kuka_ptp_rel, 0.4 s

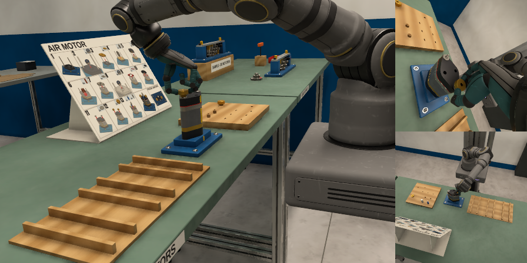R joints 130 -58 108 78 25 104 125, 451 9 132, 0 0 -100, -83 -56 0, 12, tips 13 21 91, 14 55 91, 6 38 53. Torso joints 561. Base. Camera 50 783 306, 41 -86 -29, -91 -42 -5

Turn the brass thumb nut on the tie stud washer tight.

PTP_REL {A1 -16.84, A2 10.50, A3 -2.28, A4 18.61, A5 -14.32, A6 -27.31, A7 -25.05}
GRIP(18.5)
SET_thumb({thumb_x -1.0, thumb_y -3.5, thumb_z 0.2})
SET_index({index_x -1.1, index_y 3.2, index_z 0.2})
